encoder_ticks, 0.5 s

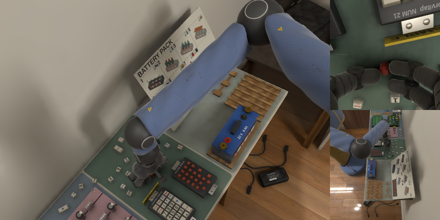R joints 90 16 -113 104 -66 -15 88, 697 38 10, 16 1 -99, 3 100 1, 9, tips 0 -17 158, 15 15 160, -15 14 159. Torso joints 768. Base. Camera 263 183 1092, 47 -28 -83, -62 -78 -9
3068,2228,758,3232,1293,1874,3055,9,0,-17,158,15,15,160,-15,14,159,768,0,0,2048

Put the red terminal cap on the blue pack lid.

3098,2237,769,3262,1274,1895,3086,0,0,-12,157,15,12,158,-15,10,158,771,0,0,2048
